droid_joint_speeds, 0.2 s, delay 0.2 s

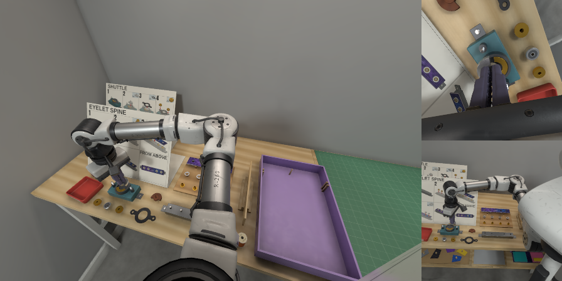R joints 33 98 -89 108 -82 89 -143, 687 174 97, 1 0 -100, -61 79 -1, 4. Torso joints 590. Base. Camera 250 -27 590, 71 -25 -65, -33 -94 0

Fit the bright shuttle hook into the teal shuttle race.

[-0.01, -0.05, -0.08, 0.03, -0.10, -0.07, 0.00, 1.00, 0.000, 0.000, 0.000, 0.00]
